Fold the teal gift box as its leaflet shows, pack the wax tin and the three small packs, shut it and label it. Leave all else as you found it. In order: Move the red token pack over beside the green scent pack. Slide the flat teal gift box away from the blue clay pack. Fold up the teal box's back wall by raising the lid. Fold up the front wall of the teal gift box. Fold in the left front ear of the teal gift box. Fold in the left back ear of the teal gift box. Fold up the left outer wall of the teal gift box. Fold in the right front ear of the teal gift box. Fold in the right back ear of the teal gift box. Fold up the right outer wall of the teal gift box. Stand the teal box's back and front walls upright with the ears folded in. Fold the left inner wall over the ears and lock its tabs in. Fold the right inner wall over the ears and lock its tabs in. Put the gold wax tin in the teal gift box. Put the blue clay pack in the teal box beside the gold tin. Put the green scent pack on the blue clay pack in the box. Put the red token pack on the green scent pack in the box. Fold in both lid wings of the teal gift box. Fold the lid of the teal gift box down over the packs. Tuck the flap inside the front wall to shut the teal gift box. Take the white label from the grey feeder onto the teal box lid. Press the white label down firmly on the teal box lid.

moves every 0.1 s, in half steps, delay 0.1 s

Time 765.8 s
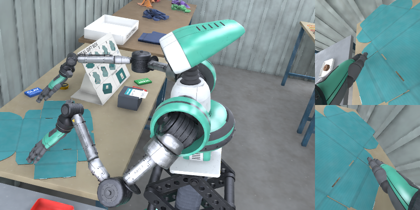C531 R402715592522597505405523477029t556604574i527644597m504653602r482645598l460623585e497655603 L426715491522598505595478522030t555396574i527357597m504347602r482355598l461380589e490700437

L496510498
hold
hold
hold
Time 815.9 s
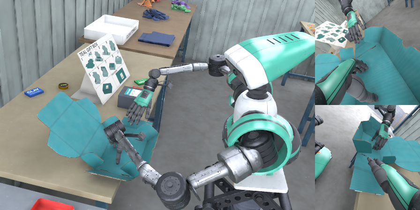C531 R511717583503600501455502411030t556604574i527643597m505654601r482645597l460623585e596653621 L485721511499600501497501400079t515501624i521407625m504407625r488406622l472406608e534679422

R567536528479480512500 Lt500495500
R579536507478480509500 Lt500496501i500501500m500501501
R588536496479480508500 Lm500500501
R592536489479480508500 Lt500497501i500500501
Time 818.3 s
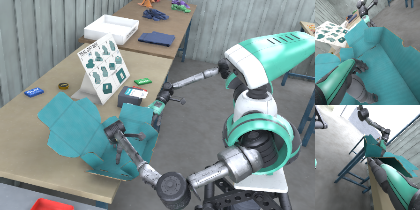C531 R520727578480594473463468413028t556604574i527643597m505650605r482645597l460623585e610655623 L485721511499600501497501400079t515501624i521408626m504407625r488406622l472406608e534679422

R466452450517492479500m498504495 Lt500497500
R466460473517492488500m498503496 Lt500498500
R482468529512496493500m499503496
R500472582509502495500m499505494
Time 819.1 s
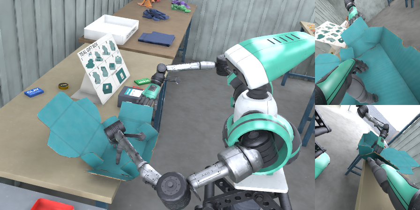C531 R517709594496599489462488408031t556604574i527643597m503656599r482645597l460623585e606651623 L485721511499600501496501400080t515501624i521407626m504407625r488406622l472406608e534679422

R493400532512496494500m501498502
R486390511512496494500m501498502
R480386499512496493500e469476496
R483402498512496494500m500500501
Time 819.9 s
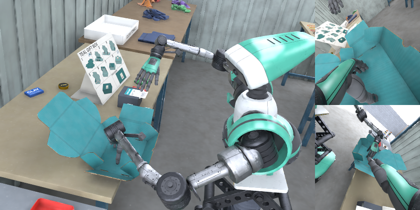C531 R515680598500600500465500406030t556604574i527643597m504654602r482645597l460623585e600645623 L485721511499600501496501400080t515501624i521407626m504407625r488406622l472406608e534679422

hold
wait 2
R496504500
hold
hold
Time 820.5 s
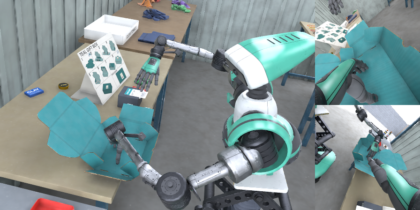C531 R514680598501600500465500406029t556604574i527643597m504654602r482645597l460623585e600645623 L485721511499600501496501400080t515501624i521407626m504407625r488406622l472406608e534679422

hold
Rt501499500i499500501
Rt515487508i498495507m500496504r501498502
Rt523460525i496480518m500486512r502491509l501498503
Rt508430542i495470523m500471519r503481516l504495507
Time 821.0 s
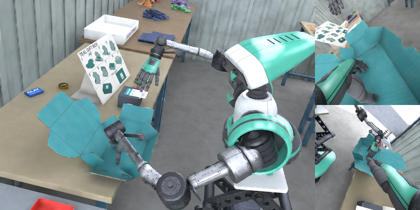C531 R514680598501600500465500406033t564598578i526641601m504651604r483644598l460623585e600646623 L485721511499600501496501400080t515501624i521407626m504407625r488406622l472406608e534679422

Rt468411544i496471519m500463518r504471520l508488513
Rt444422527l511482515
Rt452451509i499490505m499484505l508487510
Rt472478499m500491501r501490503
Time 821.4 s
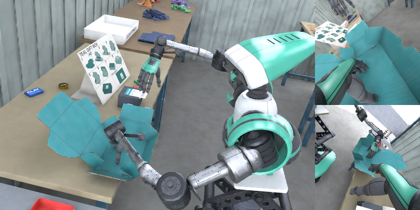C531 R514680598501600500465500406092t535504626i521609623m504613624r487615619l470608600e600646623 L485721511499600501496501400080t515501624i521407626m504407625r488406622l472406608e534679422

Rt487490497l501499501
R486500487499500502500t493503500i500492502m500492500r501490501l501497502
R463496456502498505500t497510500i500487501m500489500r500488501l501493504
R442494428503496508500t499514501i500485501m500487500r500487500l501491505
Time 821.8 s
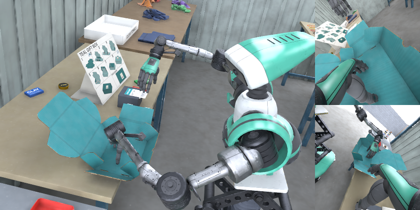C531 R512680595499600500466500406090t515495625i521599626m504602625r488602621l472602604e598646622 L485721511499600501496501400080t515501624i521407626m504407625r488406622l472406608e534679422

R431492413504496511500t500511500i500489500m500488500r500487500
R430492411504498511500t500511500i500489500m500488500r500488500l500493503
R431494412504498511500t500511500i500488500m500488500r500487500l500490503e434496475
R432500414503498508500t500512500i500489500m500488500r500488500l500490502e434494471
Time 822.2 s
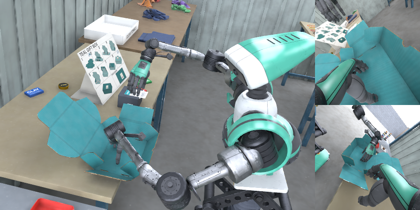C531 R500678579493600502468500405064t515508625i521585626m504588625r488588621l472593608e588646619 L485721511499600501496501400080t515501624i521407626m504407625r488406622l472406608e534679422

R434508415502498505500i500495500m500489500r500490500l500489501e432498465
R438518417t500502500i500496500m500495500r500495500l500495500e434502462
R445530425t500502500m500496500r500497500l500495500e445508462
R453544440499502502500i500497500m499500500l500496500e457514468
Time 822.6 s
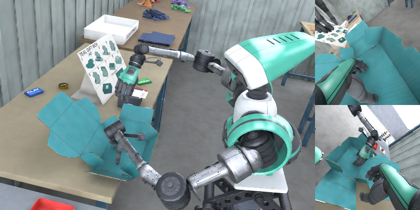C531 R487681562490599504469500405045t515517625i521577626m504577625r488577621l472582609e574646612 L485721511499600501496501400080t515501624i521407626m504407625r488406622l472406608e534679422

R464562459499504502500t500499500i500499500m500499500l500499500e473520478
R475578473t500502500i500498500m500499500l500498500
R483582485500504500500t500501500i500501500
R484582492i500501500
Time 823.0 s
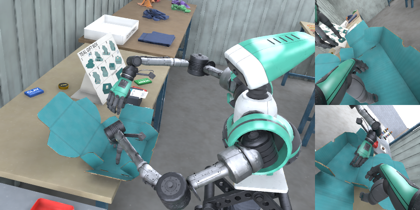C531 R480695554490599504467500406042t515518625i521574626m504575625r488576621l472578609e567651606 L485721511499600501496501400080t515501624i521407626m504407625r488406622l472406608e534679422

R486576498i500501500
R487562500
R492534503
hold
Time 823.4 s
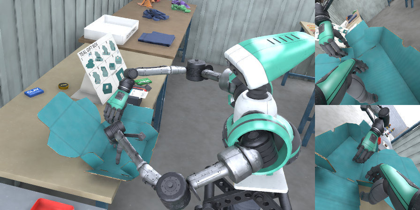C531 R478708554490599504466500406042t515518625i521575626m504575625r488576621l472578609e565656604 L485721511499600501496501400080t515501624i521407626m504407625r488406622l472406608e534679422

R498500499
hold
R498502499
Rt500502500i500498500m500499500r500499500l500498500
R498502499500498500500t500506500i500494500m500495500r500495500l500495500
R498504499500496500500
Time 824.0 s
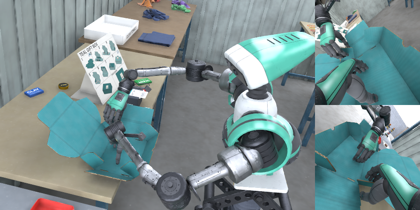C531 R478708554490599504466500406040t515519625i521574626m504574625r488576621l472577609e566656604 L485721511499600501496501400080t515501624i521407626m504407625r488406622l472406608e534679422

R497504496500494500500t500506500i500494500m500495500r500495500l501495500
R497504496500494500500t500505500i500494500m500495500r500495500l501495500
R497504496500494500500t500505500i500494500m500495500r500495500l500495500
R497504496500494500500t500505500i500494500m500495500r500495500l500495500
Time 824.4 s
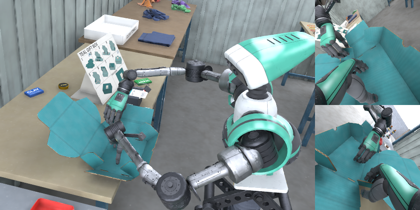C531 R478708553489599503470500405026t515526625i521566626m504568625r488569621l473570609e565657603 L485721511499600501496501400080t515501624i521407626m504407625r488406622l472406608e534679422

R497504496500494500500t500505500i500494500m500495500r500495500l500495500
R497504496500492500500t499505500i500494500m500495500r500495500l500495500
R499504497500492500500t499506500i500494500m500495500r500495500l500495500e495496496
R499504497500492500500t500506500i500494500m500495500r500495500l500495500e495494496
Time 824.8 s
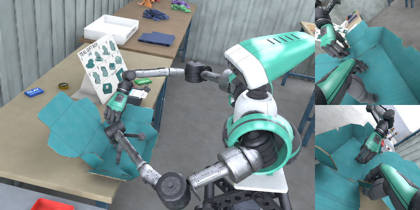C531 R478709552489599503476500403011t515533625i521558626m504561625r488562622l472563609e564657602 L485721511499600501496501400080t515501624i521407626m504407625r488406622l472406608e534679422

R497504496500494500500t500506500i500494500m500495500r500495500l500495500
R497506496500494500500t500506500i500494500m500495500r500495500l500495500
R497506496500494500500t500506499m500495500r500495500l500495500
R499506497500494500500t500502499m500495500r500495500l500494500
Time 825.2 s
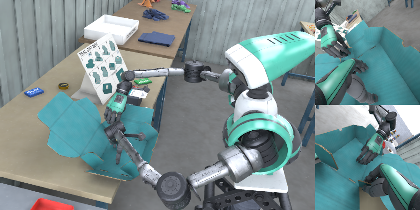C531 R478709551489599502479500402001t515538625i521553626m504556625r488557622l472558609e563657602 L485721511499600501496501400080t515501624i521407626m504407625r488406622l472406608e534679422

R509510495502492510500t500506498i500495498m500500499r500492500l500493500
R523514493505490522500t501514495i499492497m500499498r500499499l501494500
R533518491505490531500t502521492i499491496m500499498r500498499
R536522489504490533500t503523491i499490496m500497498r501498499
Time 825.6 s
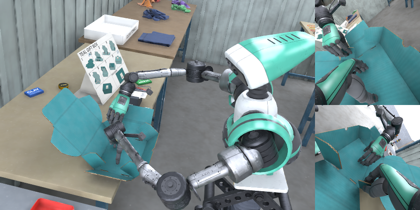C531 R481710550475597504486500401000t514539625i521552626m504553624r487553621l472551610e569658606 L485721511499600501496501400080t515501624i521407626m504407625r488406622l472406608e534679422

R533526487504490533500t503521492m500497499r500499500l500498499
R531530486502490532500t503519493i499488495
R528532489502492532500i499486494r500499499
R525534490501492531500r500498499
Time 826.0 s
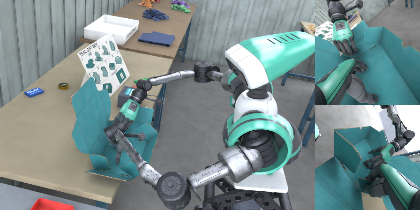C531 R486714548455589504492500400000t515540624i521554626m504553624r487552621l472550609e576660611 L485721511499600501496501400080t515501624i521407626m504407625r488406622l472406608e534679422

R518526491500492522500
hold
hold
hold
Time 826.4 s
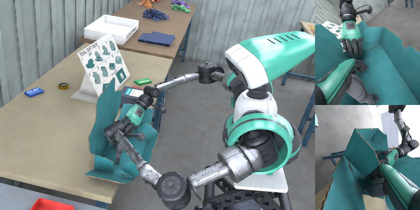C531 R488717547443582503496500400000t515540624i522554626m504552624r487550621l472549609e583662614 L485721511499600501496501400080t515501624i521407626m504407625r488406622l472406608e534679422

L502516496
L507494490501500503500t500498501i500499500m500499501l500498499
L515464483503500508500t500500501i500498500m500498501r500498500l500497499
L527426475509498518500t500503500i500496500m500497500r500497500l500496498
R504502497 L537404473514496527500t500504500m500497500r500497500
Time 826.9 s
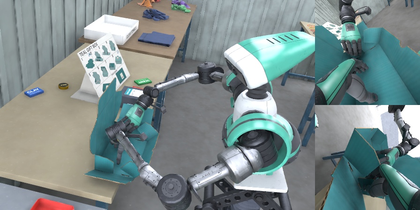C531 R488717547443582502496500400000t516541624i522554626m504552624r487550621l472549609e583662615 L487718510497600502496502400080t515500625i521406626m504406626r488405622l473406607e535679419

L552416479514494531500
L563440493514494531500
L579474511514494531500
L592502526514496531500
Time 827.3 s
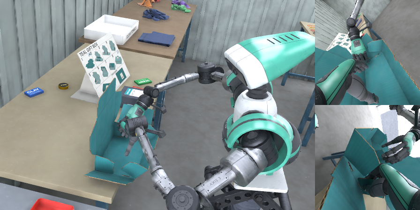C531 R488717546443582502496500400000t516541624i522554626m504552624r487551621l472549609e583662614 L497701506473596512499512401087t515504625i521403626m504403626r488403622l472402606e543676402

L604522537514496531500
L608530543515496529500
L607532545515496529500
L604532543514496531500
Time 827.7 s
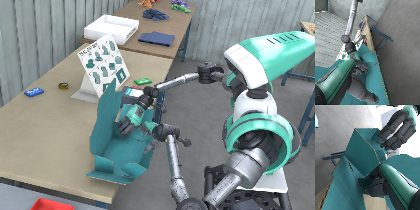C531 R488717546443582502496500400000t516541624i522554626m504552624r487551621l472549609e583662614 L515704513455587518499520402087t515504625i521403626m504403626r488403622l472402606e549683399

Rt501517494i498485494r501499500l501499500 L594536540513496528500
L578546535513496524500
L550560526509496518500e558550512
Re497494501 L525576517504498511500t503500500
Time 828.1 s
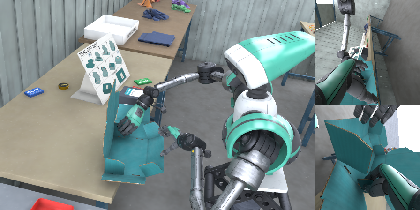C531 R489717546443582502496500400000t515540625i523553626m504553624r488552622l472551610e582662614 L535712522438574525497530405087t512504625i521403626m504403626r488403622l472402606e564700404

Rr500497498l502497499 L500582509502500505500t504499500
L484574506501500503500t505498500
L471540506
L458502509t504499500
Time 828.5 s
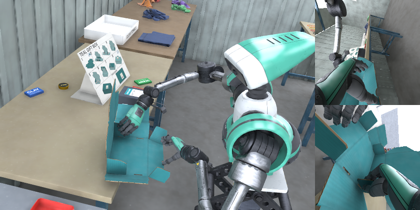C531 R489717546443582502496500400000t515540625i523553626m504553624r488552621l472550610e582661615 L535727524435571525496530405086t515504624i521403626m504403626r488403622l472402606e569702405

L451478510
L449472509
R497504501 L452476508t499500500
R492504503499500502500 L454482507t498500500
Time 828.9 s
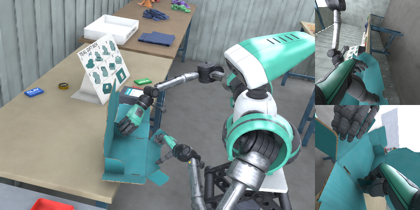C531 R488717546443582502496500400000t515540625i523553626m504553624r488551621l472549610e582661615 L527724526435571525496530405086t518503624i521403626m504403626r488403622l472402606e563701406

R478506505499500506500 L456490508t497500500
R466506506501500512500 L454496509
R459506507499502515500 L454500509t497499500
R458506509501502516500 L456504508
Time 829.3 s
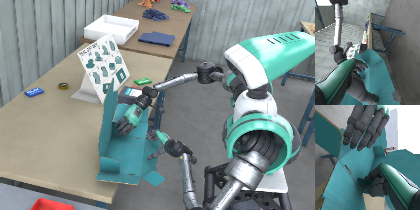C531 R484717547439579502496500400000t516540625i523553626m504553624r488551621l472549610e581663613 L517721527435571525497530405087t516504624i521403626m504403626r488403622l472402606e557698409

R468506507501500516500 L466504506
R480504506501500516500 L480502504
R492504503499500515500 L490502502
R497504501499500515500 L497502501
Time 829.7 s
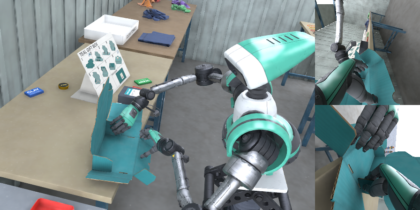C531 R478717548432573503496500400000t516540625i523553626m504553624r488551621l472549610e580664613 L511721528435571525497530405086t513504624i521403626m504403626r488403622l472402606e554697410

R499504502501500516500l503498499
R500504500499500515500 Lt502500501
R502504501499500511500
Lt503501501
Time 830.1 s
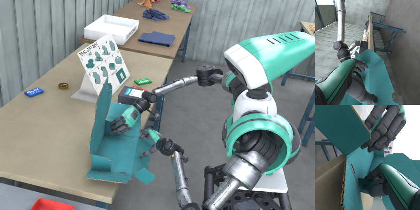C531 R478717548425566503496500400000t516540625i523553626m504553624r488551621l473550610e582665613 L511721528435571525496530405086t513503624i521403626m504403626r488403622l472402606e554697410

Lt504501500
hold
Lt504501499
R500502500500500504500
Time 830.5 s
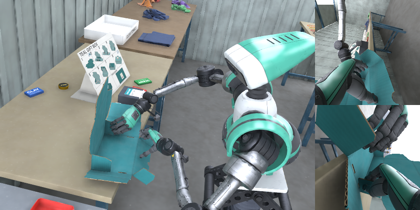C531 R478717548423564503496500400000t516540625i523553626m504553624r488551621l473550610e583665614 L511721528434571525496530405086t514503625i521403626m504403626r488403622l472402606e554697410

R500502500500500509500
R502504501499500511500 Lt503501500
R502504501500500509500 Lt503501500
hold
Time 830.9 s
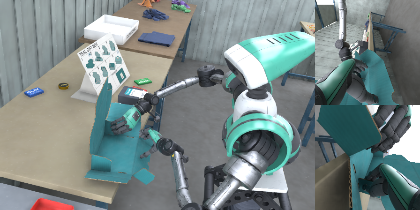C531 R478718548420560503496500400000t516539625i523552626m504553624r488551621l473550610e584666614 L511721529435571525496530405087t515504624i521403626m504403626r488403622l472402606e554697410

hold
R500502500499500502500
Lt502500500
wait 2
R500502500500500504500 Lt501500501
R500504500500500509500
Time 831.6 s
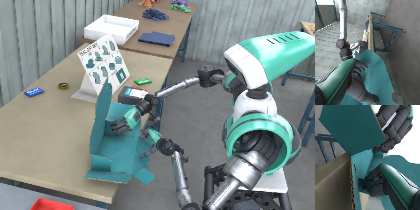C531 R478718548419559503496500400000t516539625i523552626m504553624r488551621l473550610e584666614 L511721528435571525496530405087t516504624i521403626m504403626r488403622l472402606e554697410

R502504501499500511500t500518493l501497498
R502504501499500511500 Lt501500500
hold
hold
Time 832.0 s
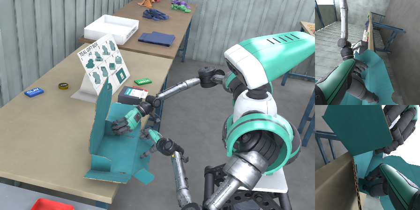C531 R478718548416554503496500400000t516539625i523552626m504552624r488551621l472550609e585667614 L511721528435571525496530405086t515504625i521403626m504403626r488403622l472402606e554697410

Lt501501499
hold
R500502500501500503500
R500502500499500506500
